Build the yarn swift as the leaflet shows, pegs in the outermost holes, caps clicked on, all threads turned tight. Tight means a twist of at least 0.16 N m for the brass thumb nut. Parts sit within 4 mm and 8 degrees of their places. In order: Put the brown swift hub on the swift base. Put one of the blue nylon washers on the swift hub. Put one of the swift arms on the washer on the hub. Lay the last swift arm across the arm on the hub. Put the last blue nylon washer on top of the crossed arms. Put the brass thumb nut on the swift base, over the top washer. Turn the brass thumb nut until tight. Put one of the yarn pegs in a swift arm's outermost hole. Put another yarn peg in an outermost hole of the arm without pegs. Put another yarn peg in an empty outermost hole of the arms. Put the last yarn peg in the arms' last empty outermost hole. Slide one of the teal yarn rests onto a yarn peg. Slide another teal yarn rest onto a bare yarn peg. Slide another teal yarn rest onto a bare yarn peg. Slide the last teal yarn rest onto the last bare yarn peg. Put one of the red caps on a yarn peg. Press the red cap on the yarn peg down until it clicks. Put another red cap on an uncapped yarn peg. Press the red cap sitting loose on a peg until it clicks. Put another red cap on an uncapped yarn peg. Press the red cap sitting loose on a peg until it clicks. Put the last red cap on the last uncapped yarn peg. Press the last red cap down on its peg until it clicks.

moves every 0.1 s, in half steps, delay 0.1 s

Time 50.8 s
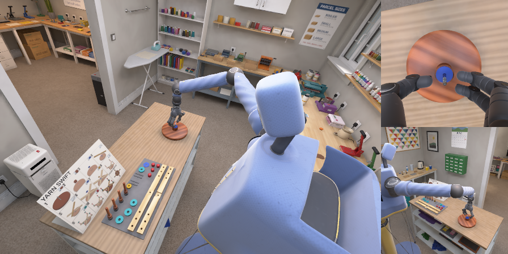C540 R499747548502600497444498417047t500464658i515534660m485534660e593614525

R501486498
hold
hold
R502496496
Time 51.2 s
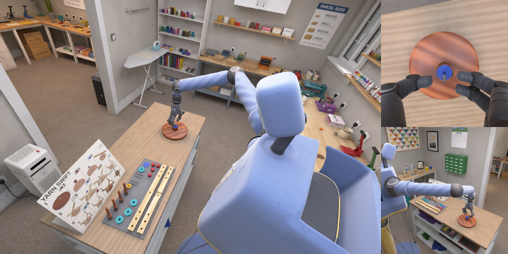C540 R499746548502600497444498417047t500464658i515534660m485534660e593614525

hold
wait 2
R500494496
hold
hold
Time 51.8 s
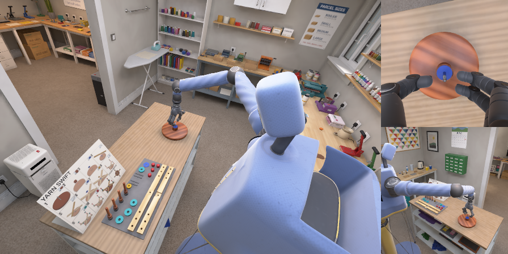C540 R499746548502600497444498417047t500464658i515534660m485534660e593614525

hold
Rt500498503i500502503m500502503
Rt500487513i500514512m500514512
Rt500470519i500534519m500535519
Rt500454515i500542515m500542515
Rt500460505i500535506m500535506
